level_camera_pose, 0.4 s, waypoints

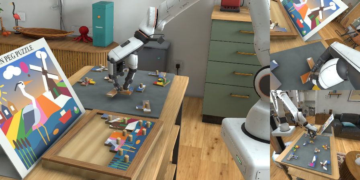R -37 485 1273, -1 100 0, -96 0 -29, 0, tips 22 52 177, 23 81 178, 9 63 96, -14 58 86, -30 57 78. Base. Camera 1301, 1 37 93, 100 -3 0
R491621568499600500404500471000t500500500i500500500m500500500r500500500l500500500 B500500500

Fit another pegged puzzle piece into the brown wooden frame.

R491618568500600500404500471000t500504499i501495499m500500499r499502499
